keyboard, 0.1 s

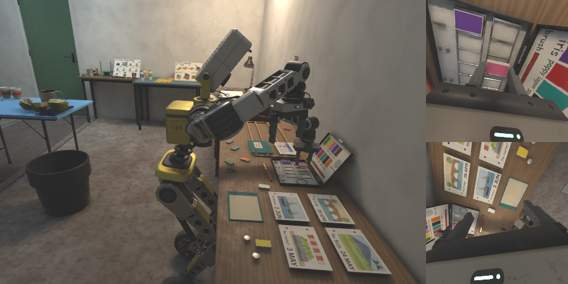R 254 288 773, 0 100 0, -88 0 -48, 110. L 472 554 1117, 1 100 0, 100 -1 -4, 46. Base. Camera 596, 2 38 93, 100 -4 0

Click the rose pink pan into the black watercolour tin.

L> f3 x10
